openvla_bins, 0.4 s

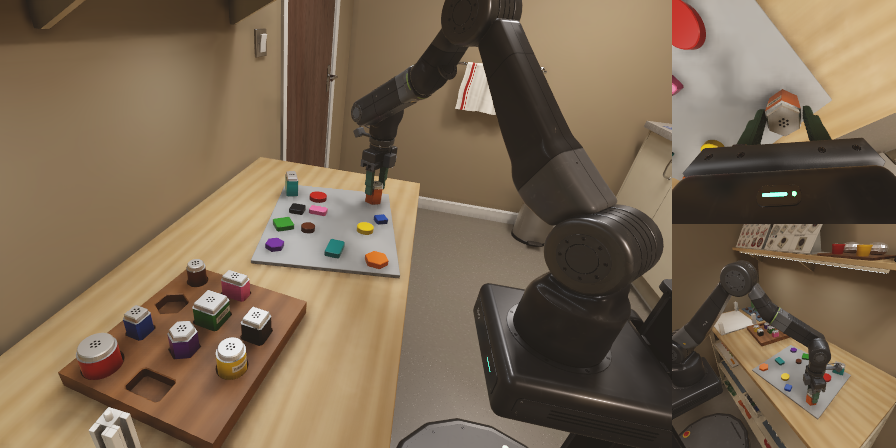R 116 -107 1092, -8 87 49, 66 -33 68, 53. Camera 497, 8 -86 -50

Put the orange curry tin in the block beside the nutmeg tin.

124 123 118 128 128 128 79
